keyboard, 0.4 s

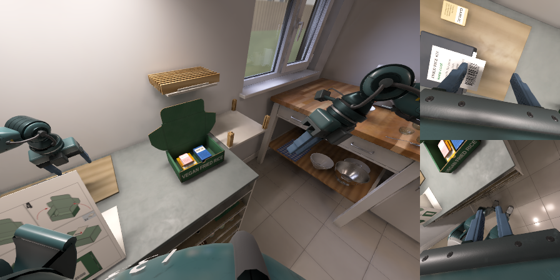R 245 280 296, -40 91 9, 89 36 28, 22. L -521 424 358, -16 97 21, 77 -1 64, 83. Base. Head 12 40. Camera 556, 0 64 77, 100 0 0

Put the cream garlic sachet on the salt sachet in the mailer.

L> a97 f10 s4 q1
